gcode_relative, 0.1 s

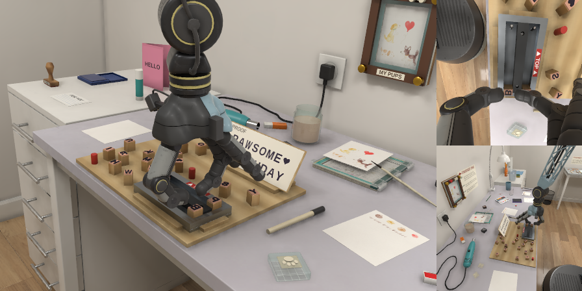R 491 -251 54, 6 0 -100, 100 -4 6, 18, tips 0 -22 158, 30 124 158, 0 20 161, -30 122 159. Base. Camera 75 -712 399, 66 65 -38, 72 -70 5

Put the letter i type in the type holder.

G91 G1 X1.3 Y23.0 Z1.7 A-0.1 B0.2 C0.9 S18.4
